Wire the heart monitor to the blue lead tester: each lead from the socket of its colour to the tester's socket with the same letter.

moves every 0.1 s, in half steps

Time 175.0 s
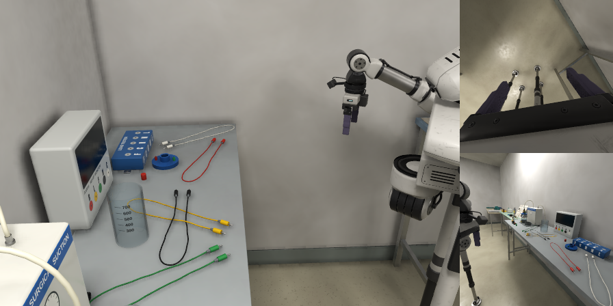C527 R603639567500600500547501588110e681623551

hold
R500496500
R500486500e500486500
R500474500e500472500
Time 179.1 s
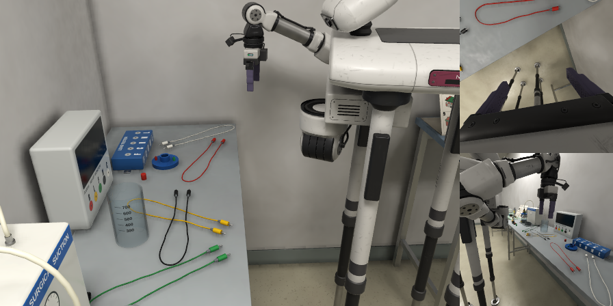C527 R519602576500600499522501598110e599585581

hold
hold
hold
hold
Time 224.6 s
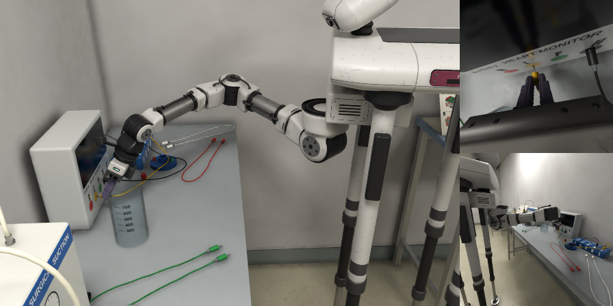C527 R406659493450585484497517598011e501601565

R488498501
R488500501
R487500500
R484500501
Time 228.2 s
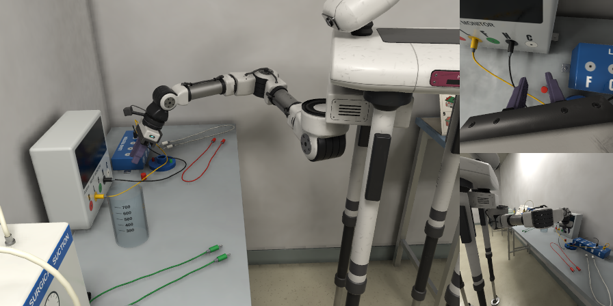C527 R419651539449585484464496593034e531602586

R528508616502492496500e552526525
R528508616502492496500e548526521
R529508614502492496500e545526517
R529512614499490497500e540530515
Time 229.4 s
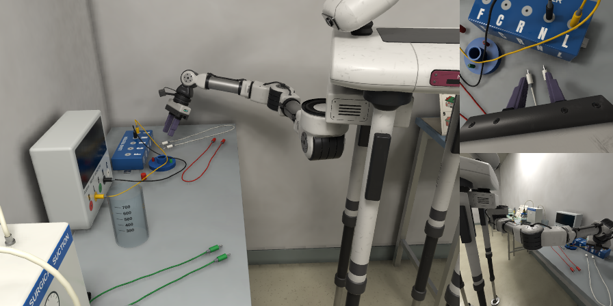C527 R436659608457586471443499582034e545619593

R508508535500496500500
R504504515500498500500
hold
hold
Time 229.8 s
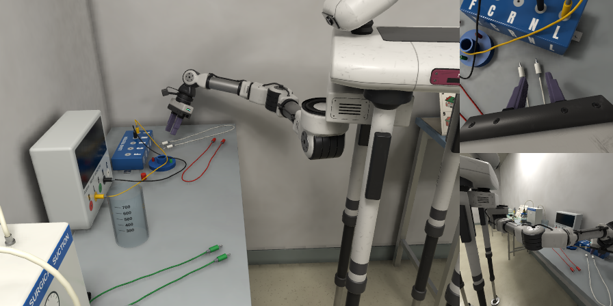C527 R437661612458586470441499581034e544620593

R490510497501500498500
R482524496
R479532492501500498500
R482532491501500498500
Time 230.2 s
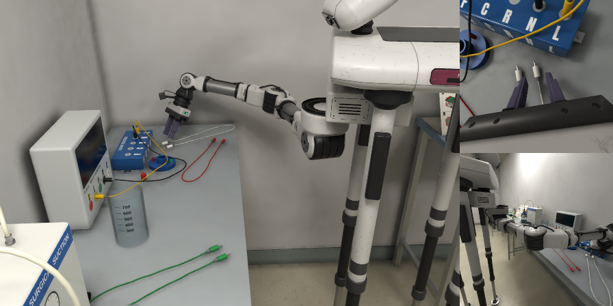C527 R434665611459586471441500581034e540622592

R486526491
R489522495
R491516496
R494512495
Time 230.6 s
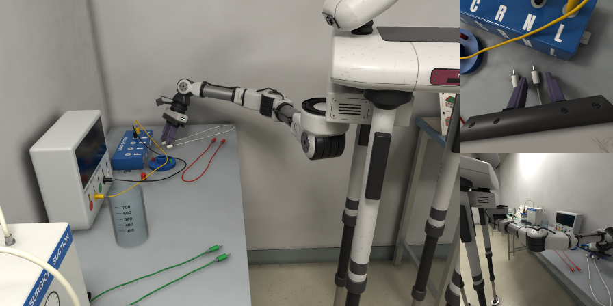C527 R432670610460587471441500581034e538624591

hold
hold
R500500500500500500466
hold
hold
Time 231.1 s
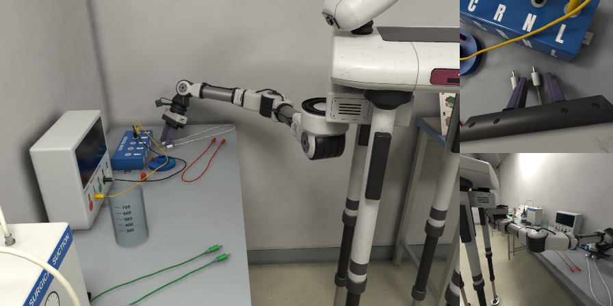C527 R431671610460587471441500581034e538625591

hold
hold
hold
hold
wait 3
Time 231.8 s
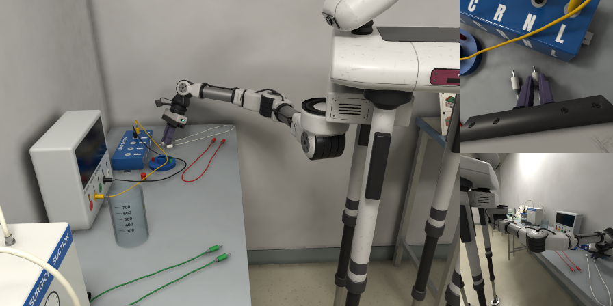C527 R431671610460587471441500581011e538625591

R500476500e502478501
R503450499501498498500
R511432492512486495500
R519428483521474493500
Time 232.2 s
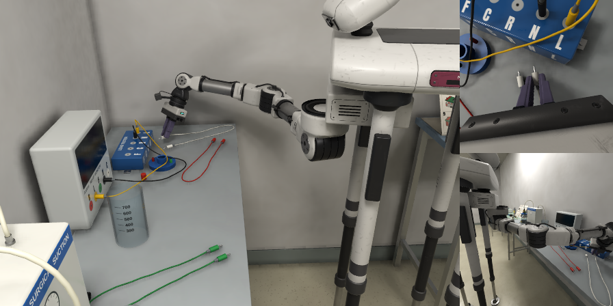C527 R432662609462588472438498578011e538619591

R528440474534462490500
R533456469541452489500e514442498
R525464468545448489500e509442495
R511466468546448491500e502446492
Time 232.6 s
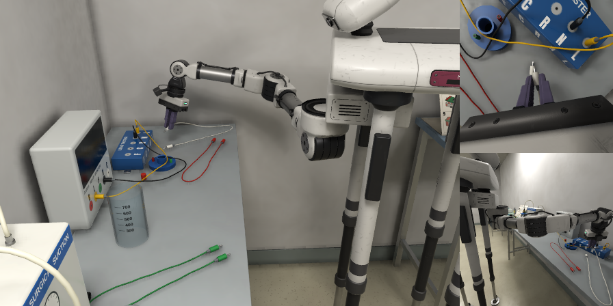C527 R438651603476596489415484551011e540606590

R492468467546448493500e489452486
R476468466546448493500e478454481
R463468466546448496500
R452470466547448499500
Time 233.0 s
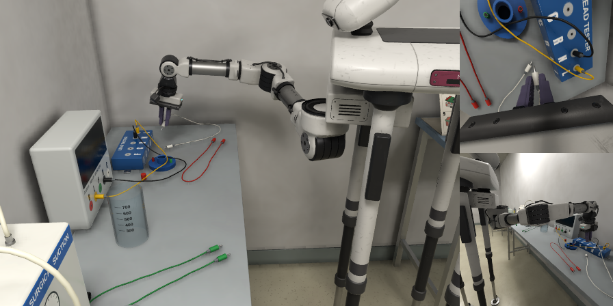C527 R434644596479597515403478507011e536597587

R443470466546448502500
R439470466545448508500e478470481
R441472467543448512500
R442476468541448516500e497504501
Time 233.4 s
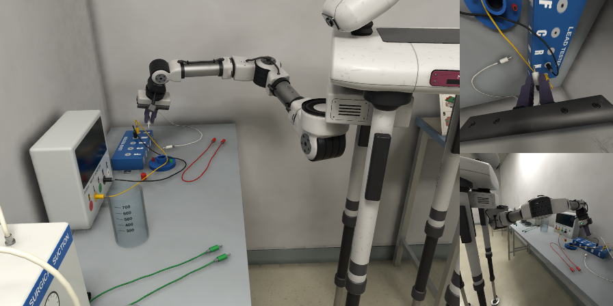C527 R421637588465587536410479462011e531591583

R447482472540446519500e511526514
R453486473536444522500
R463492475532442520500
R470496479529440518500
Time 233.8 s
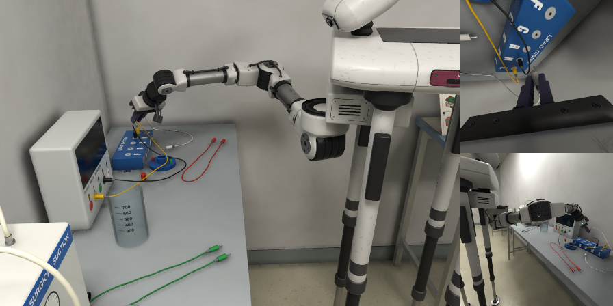C527 R411634582438569537438484423011e534596586

R477502482525438517500
R484506483521436517500e549532524
R487512485519440516500e542526518
R491520487515448514500e530518512
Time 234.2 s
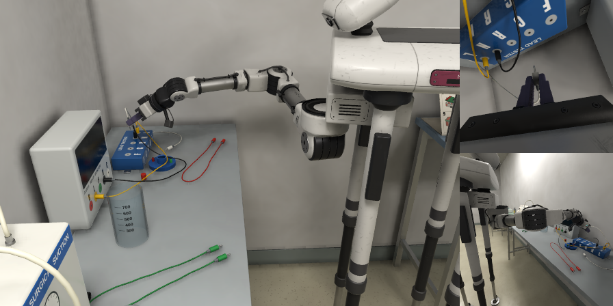C527 R407635578418555513480495402011e543602590

R494540490511460510500e520524510
R496554494507472508500
R496552498
R499540502502496501500
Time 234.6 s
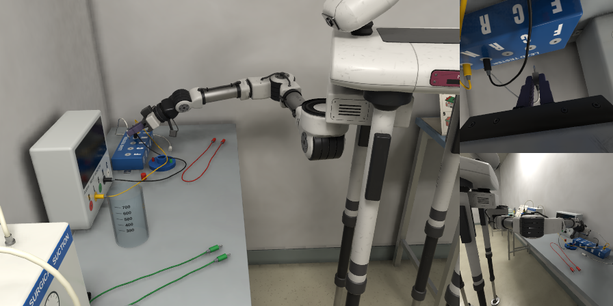C527 R406644576413550498502500400011e546609592

R500522500
hold
hold
hold
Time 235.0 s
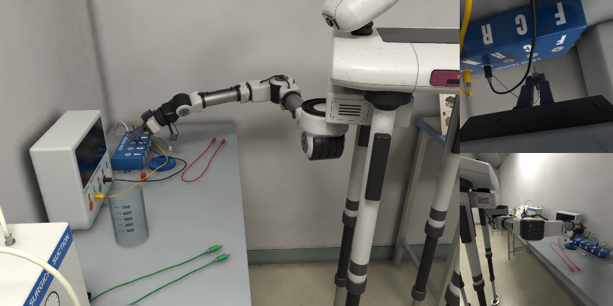C527 R406648576413550498503500400011e546610592

R500500500
R500502500
R498508499
R498512499
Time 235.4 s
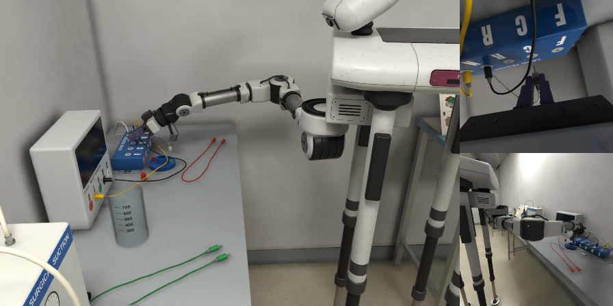C527 R406649576414550498503500400011e546611592

R500512500
R500510500
R500510500
R500512500
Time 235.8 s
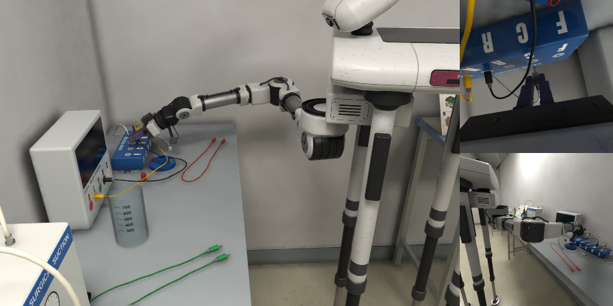C527 R406651576414550498503500400011e545613593

R500512500
R500510500
R500510500
R500512500
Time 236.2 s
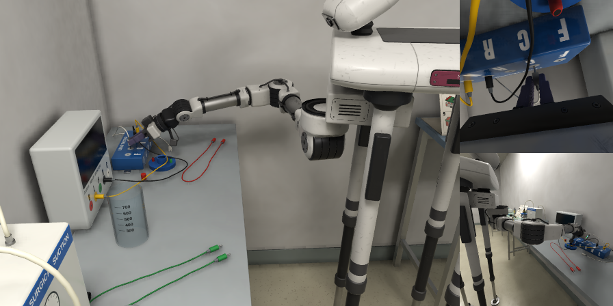C527 R406654576413550498503500400011e545614593

R499512502
R499514502
R499518502
R499518502
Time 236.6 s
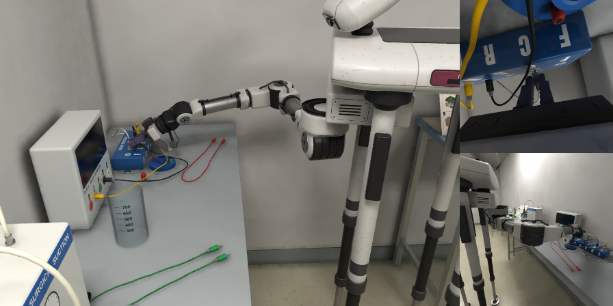C527 R406655576413550498503500400011e545616593

R499520502
R499524502
R499528502
R499528502
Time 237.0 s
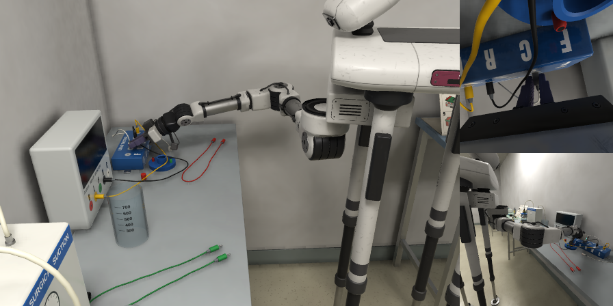C527 R406657576412548498503500400011e546618593

R499528502
R498534504
R497504501500500500500
R499504502500502496500
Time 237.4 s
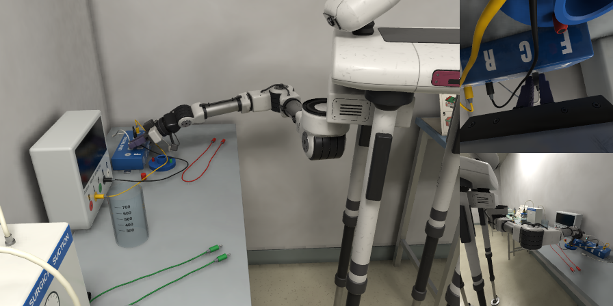C527 R406657575412547497503501400011e546619593

hold
hold
R499504502499500497500
hold
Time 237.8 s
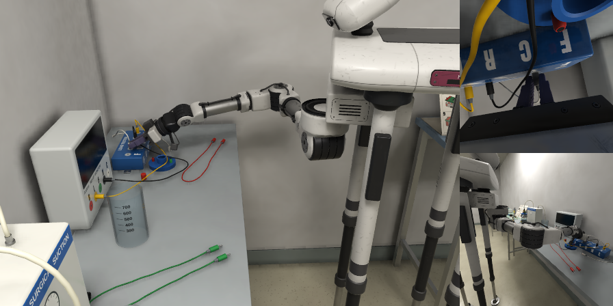C527 R406657576413548498503500400011e546618593

hold
R501502503500500496500
R501498503
hold
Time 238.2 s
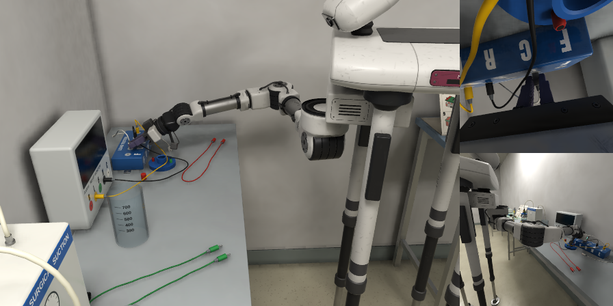C527 R406657576413550497503500400011e545616593

hold
hold
R501498503500502500512
hold
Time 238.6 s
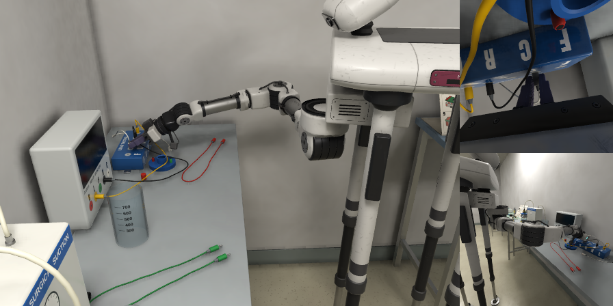C527 R406657576413550498503500400011e545616593

hold
hold
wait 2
R507496499
R525484499
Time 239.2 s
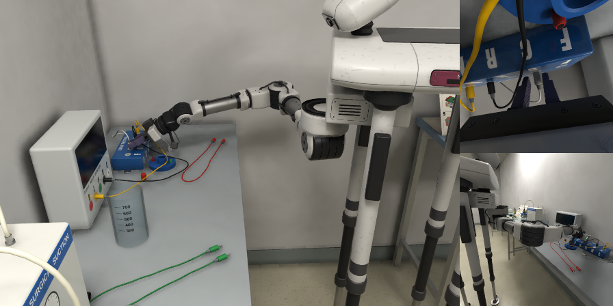C527 R407656576413550498502500400023e546616593

R545474489504500497500
R558472464504500491500
R559478433507500486511
R553492406510502480500
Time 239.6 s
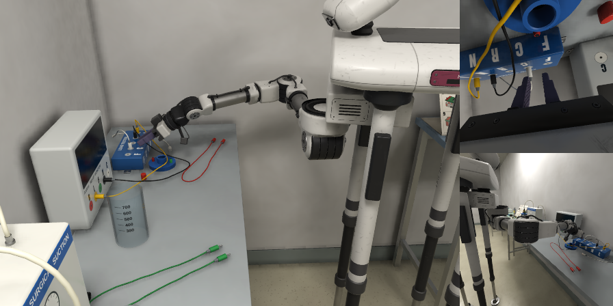C527 R418651569416555500502503400023e553610594

R548500388511502477500
R544502381510502474500
R544502381511502472500
R547502381511502472500
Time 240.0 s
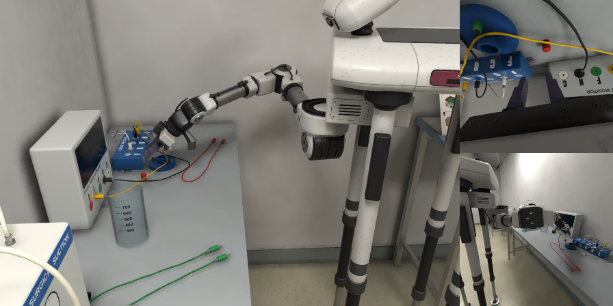C527 R428651544428569507501511401034e545598590

R549504381510500471500e426458464
R549506381508498470500e419482465
R551506382506496470500e412500462
R552506383507494468500e407510457
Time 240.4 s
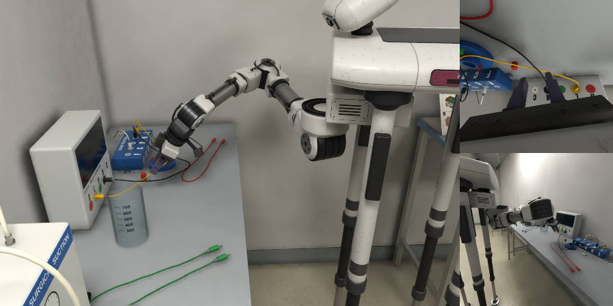C527 R438651522442581511505516401034e528593582

R554508384507492468500
R554510384505490467500
R554510384506490465500
R557510383507488463500e413486413
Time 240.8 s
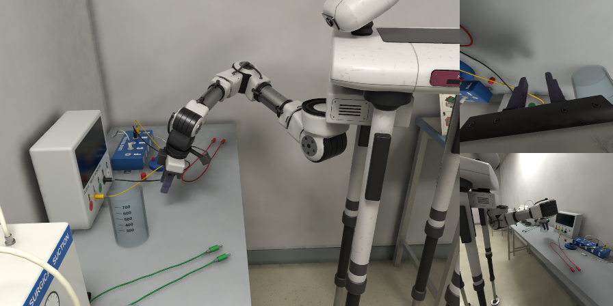C527 R450653496462592512515519403034e508592568

R559510384507488463500e419490407
R561510388505488462500e425500403
R563510388505486458500e429510399
R565510389506486456500
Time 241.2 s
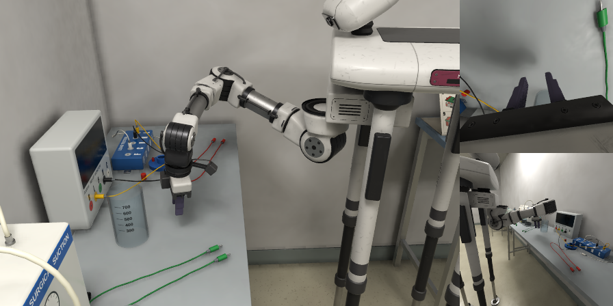C527 R465656468492599515531517406034e492591547

R569512391507486454500e442522387
R570512398506486452500e452524388
R564508409504486451500e461534397
R557506423504486455500e470542412
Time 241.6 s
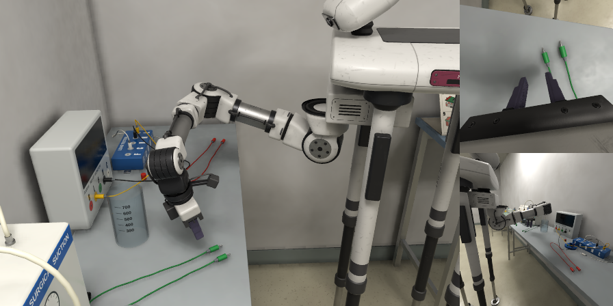C527 R479658446525594521545508411034e481597523

R547506440503488462500e479538425
R534504457502490472500e487532445
R523502471502494483500
R511502487502498492500
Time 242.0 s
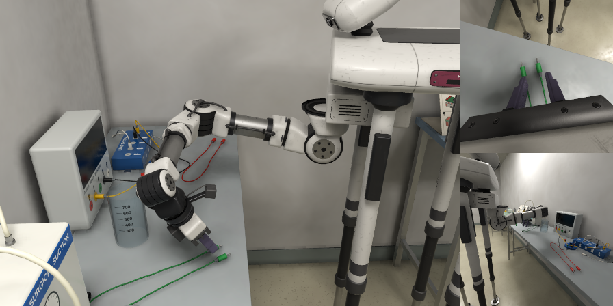C527 R487659436543586526553499415034e477604510

R502500496
hold
hold
R507516504
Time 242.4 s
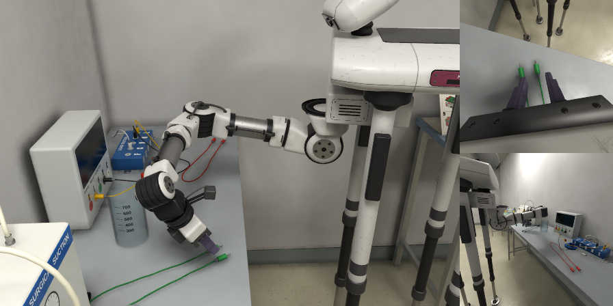C527 R488659436544586527553499415034e477605509

R513532506499500502500
R515538510e498512513
R515536510499498502500e499508511
R516532508
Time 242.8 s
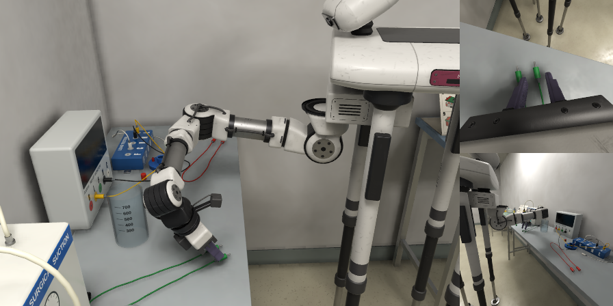C527 R491666437543586526553499415034e477607511

R513528506499500502500
R509520504
R505512504
hold
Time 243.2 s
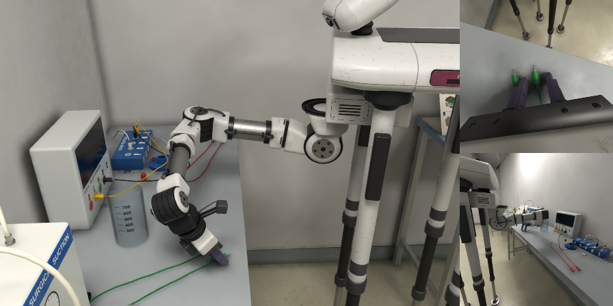C527 R493671439542587526553499415034e477610513

hold
R501500498500500500466
hold
R500500500
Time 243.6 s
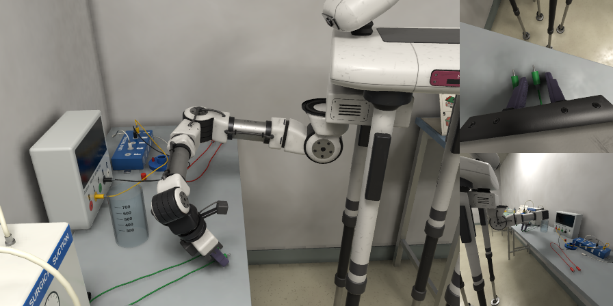C527 R493671438542587526553499415029e477610513

hold
hold
hold
hold
hold
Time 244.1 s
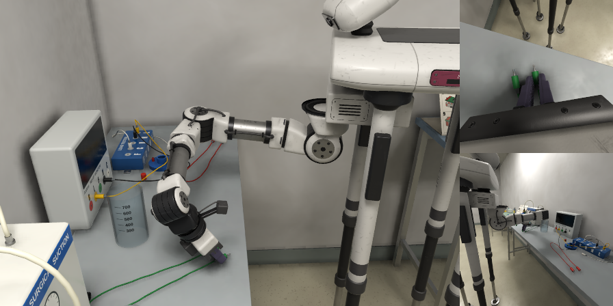C527 R493671439542587526553499415011e477610513

R500474500
R497450505501502503500e505468507
R486436524500512509500e513448533
R472434549500522518500
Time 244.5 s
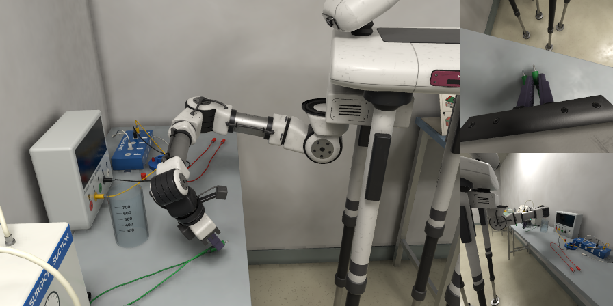C527 R491660442540589523548502412011e478604516

R453446579501534530500
R440462600501542538500e549440615
R440472613502540541500e563438617
R446476620506534543500
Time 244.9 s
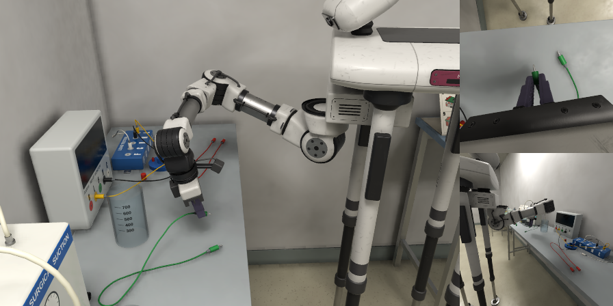C527 R479652464518597516519512403011e488591539

R453478624507528541500e568482607
R456480627508524539500e573494602
R458482628509520540500e583484594
R458480628509516540500e590480584
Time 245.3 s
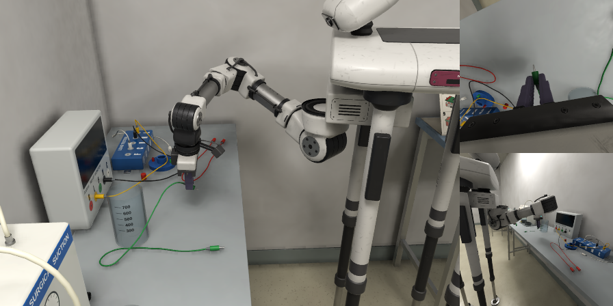C527 R470648488495598519499519402011e505587562

R449482624508512542500e580516581
R437484621508512544500e573534573
R424484614507512546500
R413482606508510548500
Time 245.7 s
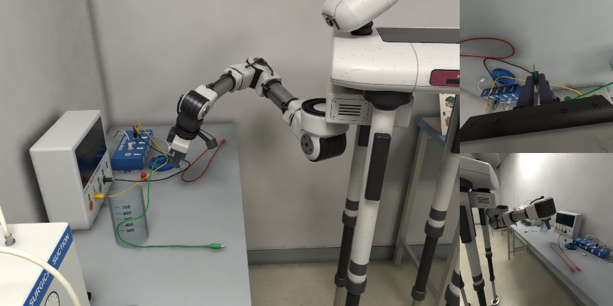C527 R454644518462589527481521404011e522591578

R401484599508508548500
R393488592506506547500e537528529
R392486590502500546500e536532526
R396484590499494544500e539546530
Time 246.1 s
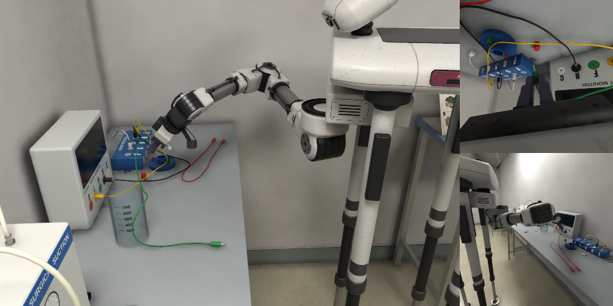C527 R435641535439573531473517405011e531597585

R400484591496484540500e546558533
R404486591492472534500e550564531
R413492587490464526500
R424500579488462521500e532544516
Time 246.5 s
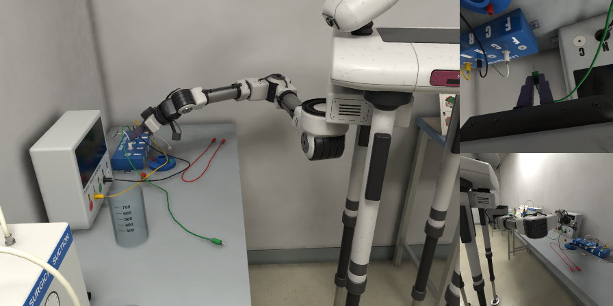C527 R413638557417555511490505401011e541609591

R445524558489468514500e518532509
R466546537493480510500e506536505
R481552515496490505500e503536504
R492544503
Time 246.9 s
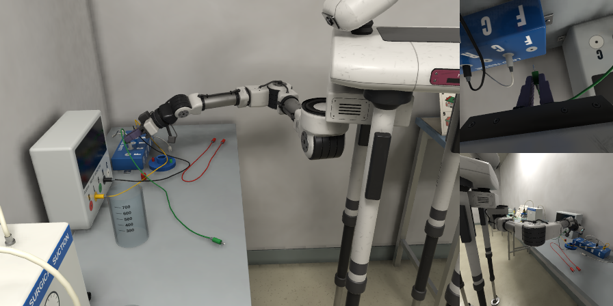C527 R406646564414550497503500400011e544616592

R498526499
hold
hold
hold
R498502499
